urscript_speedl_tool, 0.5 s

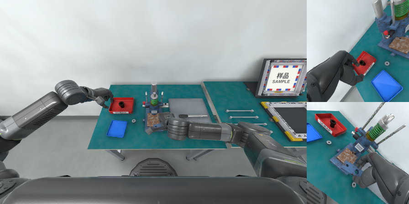R 57 554 253, 0 100 0, -17 0 99, 26, tips 14 27 123, 23 68 125, 6 68 124, -10 42 56, -22 42 51. L -253 471 350, 0 100 0, -34 0 -94, 17, tips 15 -25 124, 15 -69 125, 7 -43 74, -10 -40 66, -22 -39 59. Base. Head 0 52. Camera 1444, 0 79 61, 100 0 0

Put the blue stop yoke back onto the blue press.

speedl(in_tool([-0.049, 0.061, -0.231, 0.00, 0.00, -0.07]), a=5) # right
rq_move(228) # right
set_thumb([0.000, 0.000, 0.000]) # right
set_index([0.000, 0.000, 0.000]) # right
set_middle([0.000, 0.000, 0.000]) # right
set_ring([0.000, 0.000, 0.000]) # right
set_little([0.000, 0.000, 0.000]) # right
speedl(in_tool([0.000, 0.000, 0.000, 0.00, 0.00, 0.00]), a=5) # left
rq_move(211) # left
set_thumb([0.000, 0.000, 0.000]) # left
set_index([0.000, 0.000, 0.000]) # left
set_middle([0.000, 0.000, 0.000]) # left
set_ring([0.000, 0.000, 0.000]) # left
set_little([0.000, 0.000, 0.000]) # left
set_base([0.000, 0.000, 0.000])
set_head([0.00, 0.00])
